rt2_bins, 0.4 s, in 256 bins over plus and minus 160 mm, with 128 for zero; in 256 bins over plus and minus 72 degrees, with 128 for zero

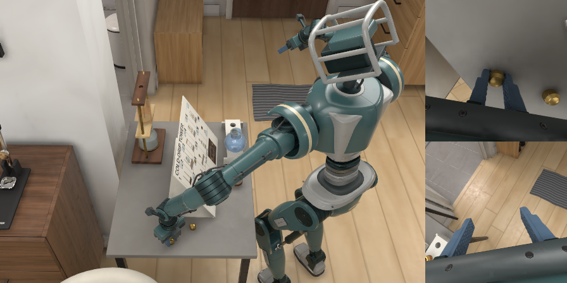R 533 -250 328, 64 5 -77, 9 -100 0, 76. L 174 608 14, 0 0 -100, 19 -98 0, 23. Base. Camera -552 974 1450, 54 -41 -74, -59 -81 2

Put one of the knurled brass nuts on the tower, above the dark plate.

0 128 128 128 128 128 128 78 129 128 143 128 128 129 255 128 128 128
